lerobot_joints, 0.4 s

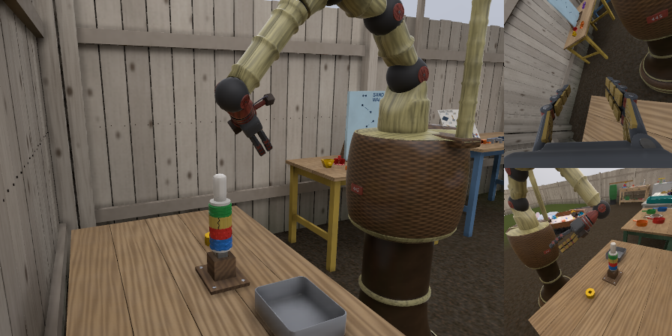R joints -12 39 25 74 -36 92 23, 546 -51 313, -50 -71 -50, -31 68 -66, 76. Torso joints 317. Camera 937 979 474, -33 -92 -22, -94 34 0
{"j1.pos": -12.4, "j2.pos": 39.1, "j3.pos": 25.5, "j4.pos": 74.5, "j5.pos": -35.7, "j6.pos": 92.3, "j7.pos": 23.5, "grip.pos": 58, "t1.pos": 317.1}

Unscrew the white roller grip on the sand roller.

{"j1.pos": -11.3, "j2.pos": 41.6, "j3.pos": 22.6, "j4.pos": 67.8, "j5.pos": -26.8, "j6.pos": 95.3, "j7.pos": 34.2, "grip.pos": 58, "t1.pos": 317.1}
